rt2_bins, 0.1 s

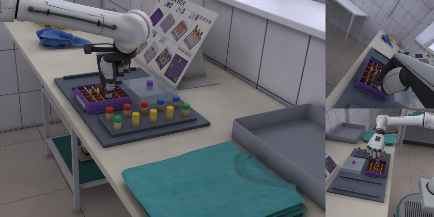R 577 38 925, 1 12 -99, 10 99 12, 0, tips 21 55 177, 24 74 179, 9 64 89, -15 61 80, -31 60 72. Base. Camera 138 -1096 1460, 44 79 -43, 88 -47 5

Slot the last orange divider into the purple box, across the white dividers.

0 128 128 128 128 128 128 255 129 127 128 128 130 128 128 128 128 128 128 128 128 128 128 128 128 128
